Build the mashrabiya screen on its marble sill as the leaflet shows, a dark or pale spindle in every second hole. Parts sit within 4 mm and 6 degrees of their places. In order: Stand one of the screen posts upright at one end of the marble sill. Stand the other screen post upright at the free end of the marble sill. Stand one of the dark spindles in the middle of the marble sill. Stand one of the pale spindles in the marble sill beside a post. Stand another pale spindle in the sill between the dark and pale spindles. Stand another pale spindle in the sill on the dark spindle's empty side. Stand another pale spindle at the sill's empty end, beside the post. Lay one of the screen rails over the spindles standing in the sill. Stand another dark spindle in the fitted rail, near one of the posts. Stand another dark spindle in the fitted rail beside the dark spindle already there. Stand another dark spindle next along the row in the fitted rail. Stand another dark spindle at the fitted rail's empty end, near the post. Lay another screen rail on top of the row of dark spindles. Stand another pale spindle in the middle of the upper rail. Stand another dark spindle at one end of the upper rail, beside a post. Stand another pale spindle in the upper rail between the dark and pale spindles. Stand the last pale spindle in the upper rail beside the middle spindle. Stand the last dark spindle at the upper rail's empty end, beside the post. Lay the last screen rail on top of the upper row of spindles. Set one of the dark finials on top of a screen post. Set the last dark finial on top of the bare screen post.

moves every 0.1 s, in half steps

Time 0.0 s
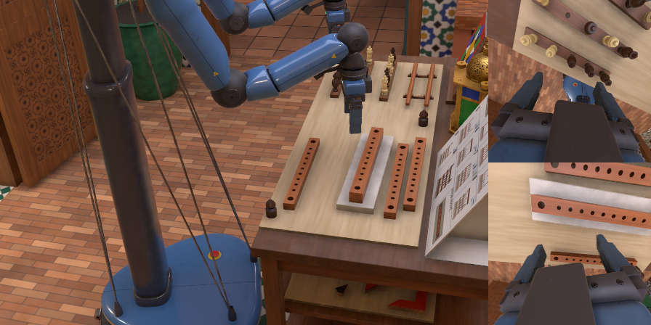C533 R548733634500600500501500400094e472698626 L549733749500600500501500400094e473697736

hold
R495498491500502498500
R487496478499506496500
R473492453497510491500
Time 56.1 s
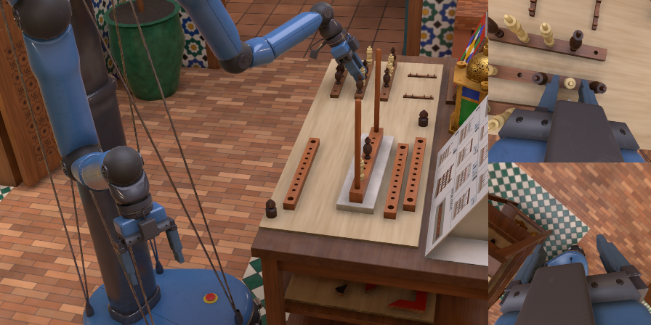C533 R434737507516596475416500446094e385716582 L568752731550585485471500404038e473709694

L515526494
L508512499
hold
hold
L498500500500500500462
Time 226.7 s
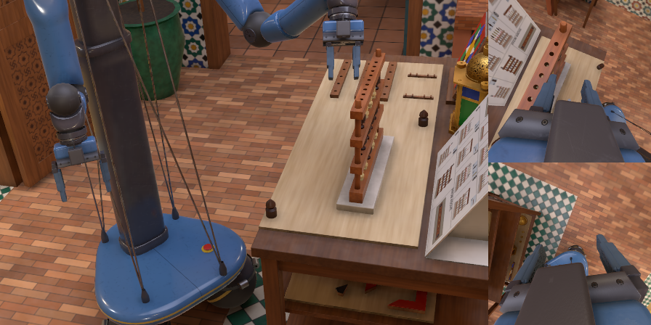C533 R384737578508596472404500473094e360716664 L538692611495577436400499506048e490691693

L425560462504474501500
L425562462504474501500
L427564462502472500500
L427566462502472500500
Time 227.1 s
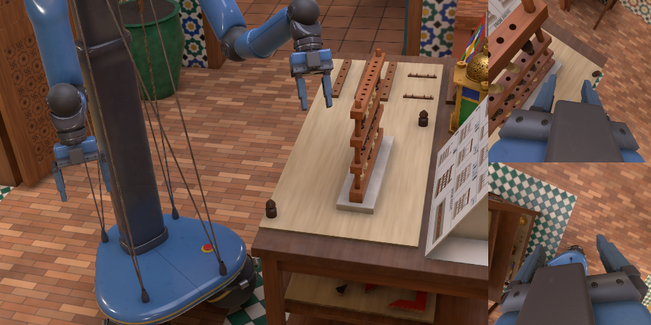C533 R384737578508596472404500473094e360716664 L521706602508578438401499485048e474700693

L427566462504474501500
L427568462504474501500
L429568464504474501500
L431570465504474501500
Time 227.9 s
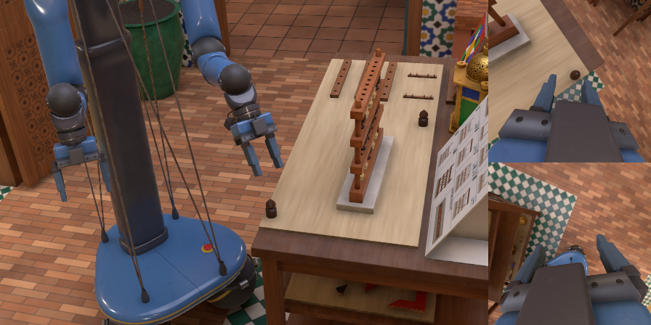C533 R384737578508596472404500473094e360716664 L491738586530582450414500449048e454705692

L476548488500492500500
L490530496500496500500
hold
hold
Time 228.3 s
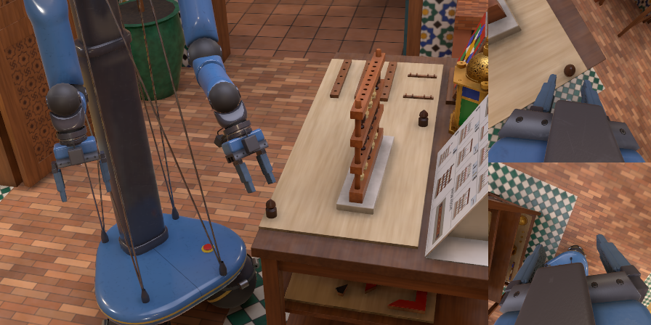C533 R384737578508596472404500473094e360716664 L488745585532582452416500445048e452704691

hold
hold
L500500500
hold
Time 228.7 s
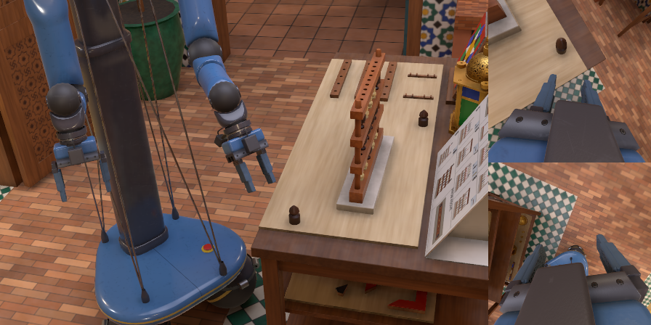C533 R384737578508596472404500473094e360716664 L488745585532582452416500445048e452704691

L508500499496500499500
L517498495491500494500
L530498491485500490500
L542498488480500487500
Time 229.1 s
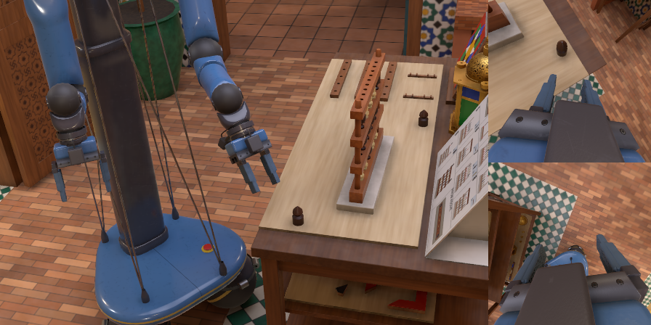C533 R384737578508596472404500473094e360716664 L491745584535577447416500445048e453705692

L542500488480500487500
L532500491483500489500
L517496495489500494500
hold
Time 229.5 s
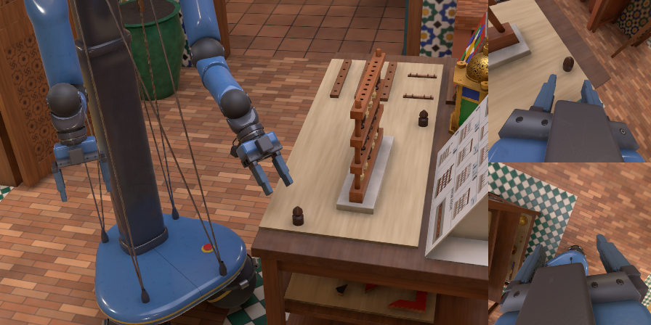C533 R384737578508596472404500473094e360716664 L498745582540567438416500445048e454706695

hold
hold
hold
L507510491
L517520480
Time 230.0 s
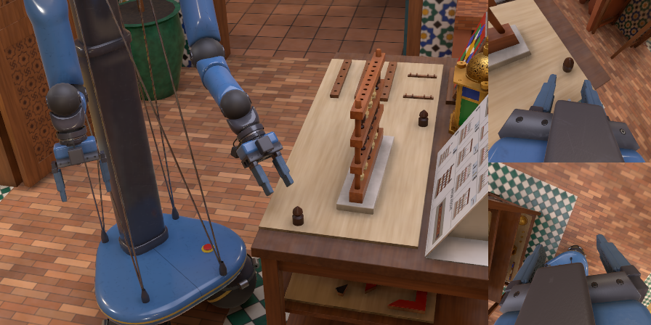C533 R384737578508596472404500473094e360716664 L499745581540567438416500445048e454706694

L527528470
L531536460500502500500
L529538460
L526536466
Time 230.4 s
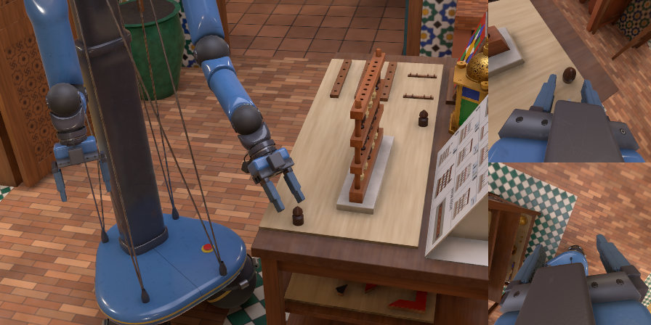C533 R384737578508596472404500473094e360716664 L505753573540567437416500446048e458700685

L519528473
L511520480
L506510491
L502502498
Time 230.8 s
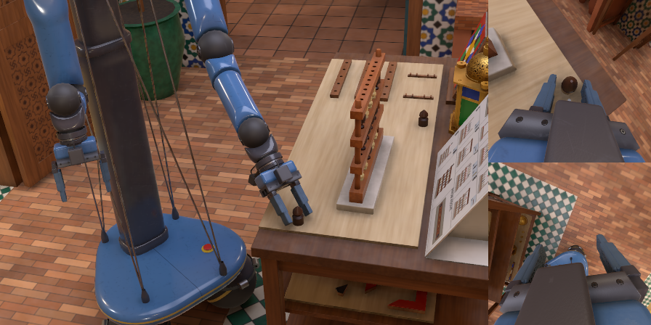C533 R384737578508596472404500473094e360716664 L508758568540567437416500446048e461694677

hold
L500498500500500500460
L500500500500500500460
L500500500500500500460
L500498500500500500460
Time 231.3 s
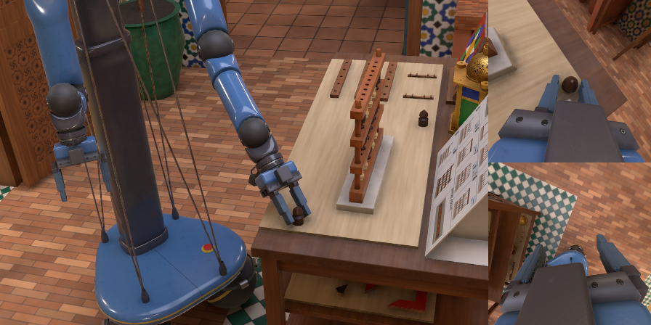C533 R384737578508596472404500473094e360716664 L508758568540567437416500446031e461694677

L500498500500500500469
hold
hold
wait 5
L498500498
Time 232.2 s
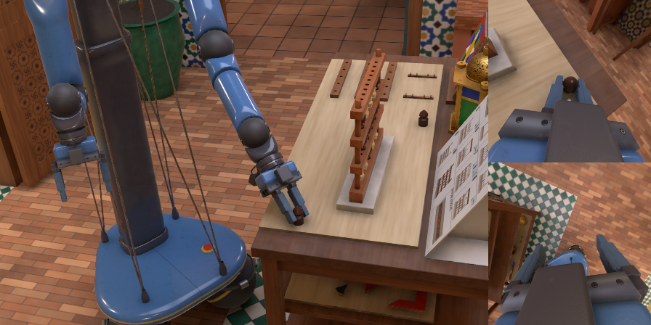C533 R384737578508596472404500473094e360716664 L508758568540567437416500446026e461694677

hold
hold
hold
L500482502
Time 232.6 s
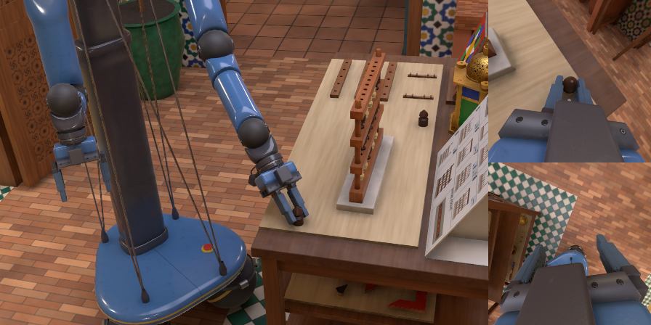C533 R384737578508596472404500473094e360716664 L508758568540567437416500446026e461693677

L502460502
L505430505500496500500
L513406508500490500500
L522396514500484500500
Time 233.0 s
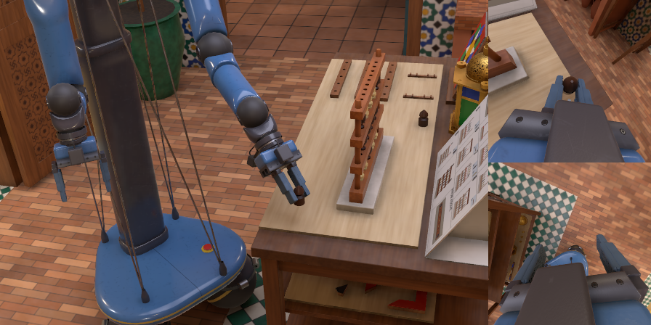C533 R384737578508596472404500473094e360716664 L510741569543567439419499442026e460696681

L531396521500478500500
L538396526500472500500
L544396527500468498500
L544396527500468498500
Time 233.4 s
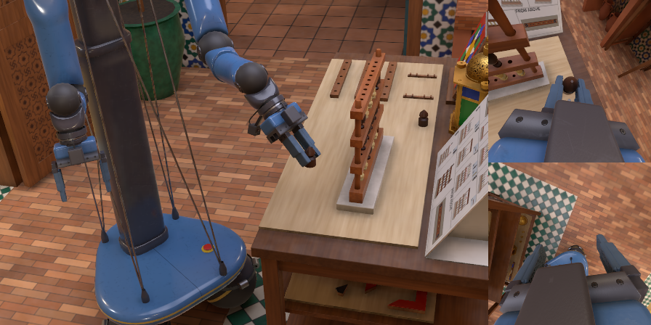C533 R384737578508596472404500473094e360716664 L518718575555567450432500426026e461695680

L544398529500468500500
L544398529500468500500
L544396529502468500500
L544398529502468500500
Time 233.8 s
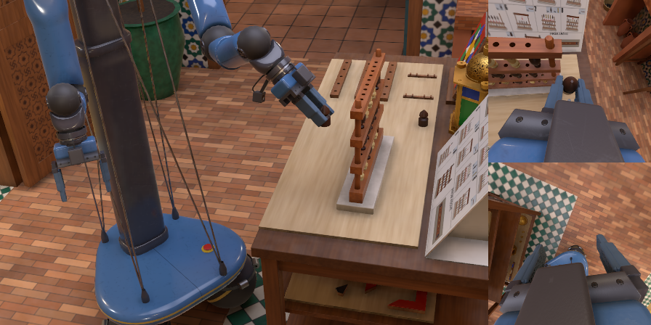C533 R384737578508596472404500473094e360716664 L528695582565567464452500413026e465689673

L549406526500470500500
L563432512500474500500
L575462500500482500500
L564490492500490500500
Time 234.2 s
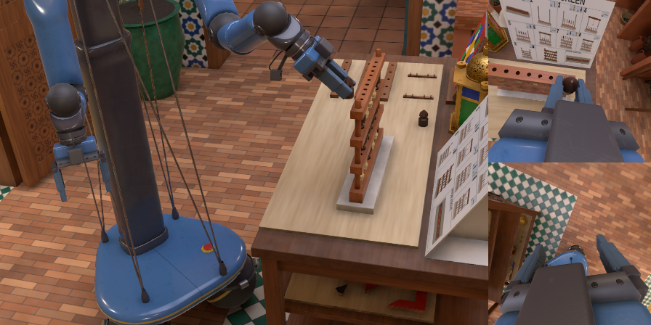C533 R384737578508596472404500473094e360716664 L542683584570567476467500406026e472677665

L544506491
L521506493
hold
hold
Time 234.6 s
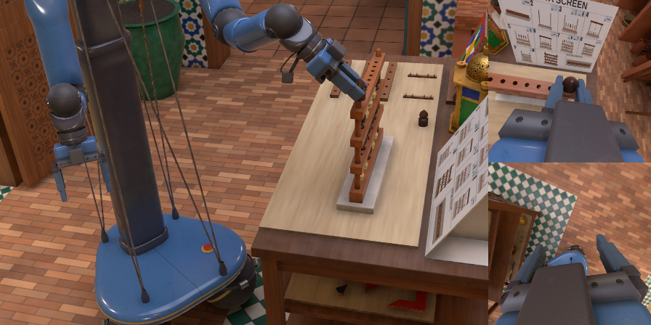C533 R384737578508596472404500473094e360716664 L546684582570567476468500405026e475674664

hold
hold
hold
L498506502
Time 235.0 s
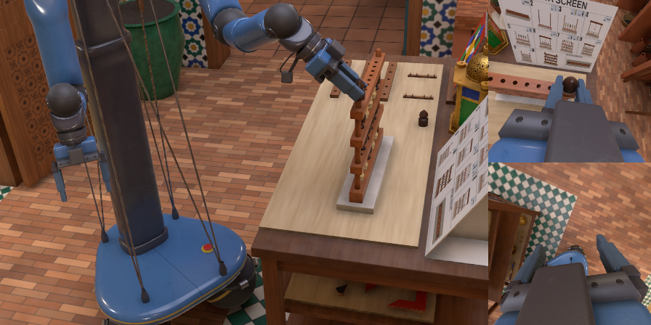C533 R384737578508596472404500473094e360716664 L546684582570567476468500405026e474674664

L493510503
L493514503
L496518501
L500520500
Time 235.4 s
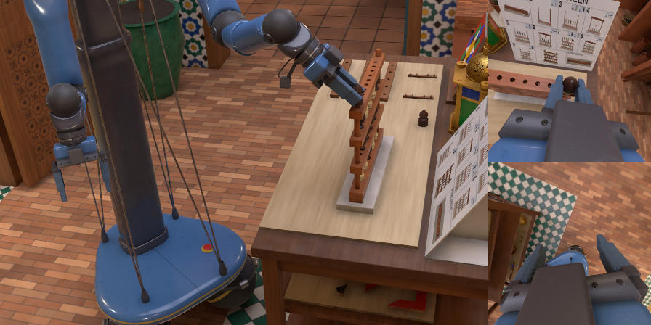C533 R384737578508596472404500473094e360716664 L545688583570567476468500405026e474676665

L500518500
L500510500
hold
L500500502
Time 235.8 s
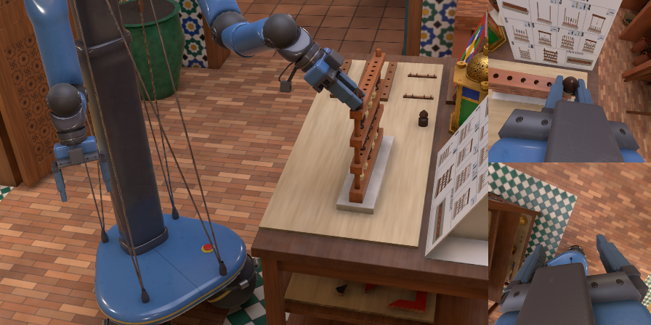C533 R384737578508596472404500473094e360716664 L545690583570567476468500405026e473677666

hold
hold
L500500500500500500516
hold
hold
